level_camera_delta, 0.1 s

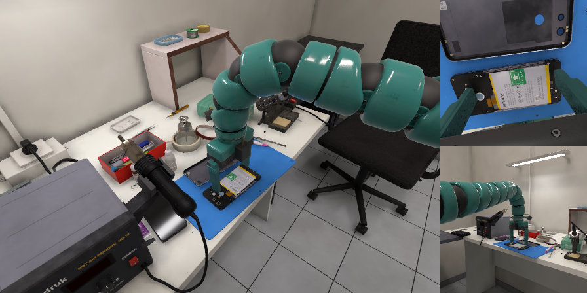R 19 439 425, 2 100 2, 68 -3 74, 102. Camera 472, -1 64 77, 100 2 0

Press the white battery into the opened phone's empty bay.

R499504501501500500500
